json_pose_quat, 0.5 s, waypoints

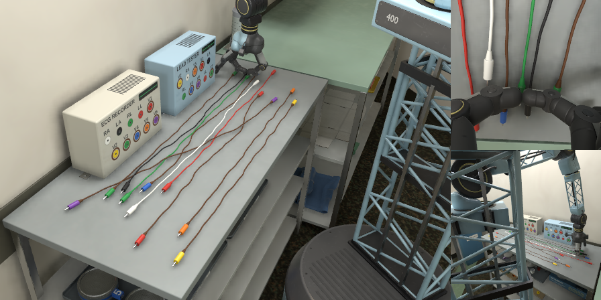R 178 -666 24, -6 -11 -99, 66 -75 5, 0, tips 0 -17 157, 30 109 169, 0 5 159, -30 109 169. Base. Camera 1052 678 790, -42 -70 -57, -87 49 4
{"arm": {"position": [0.178, -0.666, 0.024], "rotation": [0.042, 0.935, 0.348, -0.045], "gripper": 0.000, "thumb": [0.000, -0.017, 0.157], "index": [0.030, 0.109, 0.169], "middle": [0.000, 0.005, 0.159], "ring": [-0.030, 0.109, 0.169]}, "base": [0.000, 0.000, 0.000]}

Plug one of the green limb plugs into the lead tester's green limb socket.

{"arm": {"position": [0.178, -0.666, 0.023], "gripper": 0.016, "thumb": [0.000, -0.021, 0.157], "index": [0.030, 0.124, 0.157], "middle": [0.000, 0.018, 0.160], "ring": [-0.030, 0.123, 0.158]}}
